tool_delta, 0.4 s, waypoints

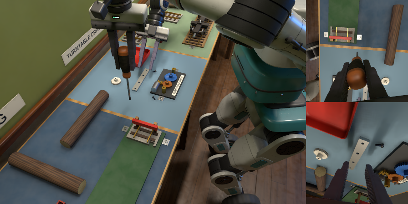R -43 600 763, -24 74 -63, 97 14 -20, 35. L -84 401 518, 0 100 0, -99 0 16, 29. Base. Camera 1455, -1 73 68, 100 2 0

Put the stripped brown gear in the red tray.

R487521498491515428489 L500500500500500500471 B500500500
